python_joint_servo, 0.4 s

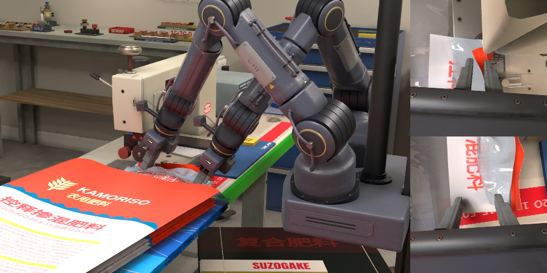R joints -78 65 -24 99 -34 33 93, 381 140 22, 51 -12 -85, -6 -99 11, 49. L joints -13 44 -2 105 -74 15 71, 556 92 33, 48 -13 -86, -12 -99 8, 16. Torso joints 429. Base. Camera -225 1556 586, 37 -89 -28, -92 -39 2
right.servo_j([-1.355, 1.139, -0.425, 1.732, -0.598, 0.569, 1.615])
right.gripper.move(0.049)
left.servo_j([-0.223, 0.759, -0.033, 1.838, -1.298, 0.259, 1.245])
left.gripper.move(0.016)
torso.move(0.429)
base.move(0.000, 0.000, 0.000)

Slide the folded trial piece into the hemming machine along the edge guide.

right.servo_j([-1.361, 1.120, -0.466, 1.822, -0.638, 0.383, 1.644])
left.servo_j([-0.219, 0.766, -0.032, 1.834, -1.297, 0.256, 1.243])
